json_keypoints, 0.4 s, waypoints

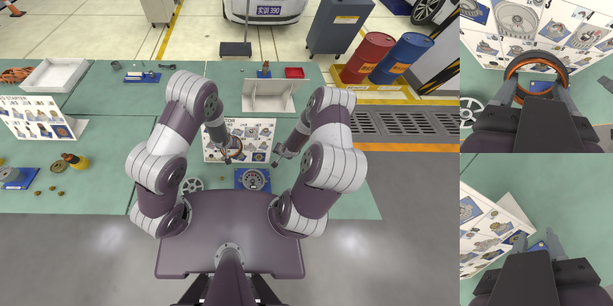R 412 -277 159, 39 -10 -92, -45 -89 -10, 41. L 416 -5 221, 36 -19 -91, -9 -98 17, 73. Base. Head 0 62. Camera 7 -1 918, 47 0 -88, 0 -100 0
{"right": {"points": [365.6, -266.0, 269.3, 425.7, -250.5, 162.2, 398.4, -304.4, 156.3]}, "left": {"points": [373.0, 18.2, 331.0, 412.0, -50.0, 229.1, 420.4, 40.9, 213.6]}, "base": [0.0, 0.0, 0.000], "head": [0.001, 1.081]}

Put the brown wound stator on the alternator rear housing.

{"right": {"points": [365.9, -266.3, 269.1, 425.9, -250.9, 162.0, 398.6, -304.8, 156.1]}, "left": {"points": [372.5, 18.2, 333.2, 411.0, -60.7, 233.6, 421.2, 51.1, 214.1]}, "base": [-10.4, -10.0, 0.000], "head": [0.000, 1.081]}
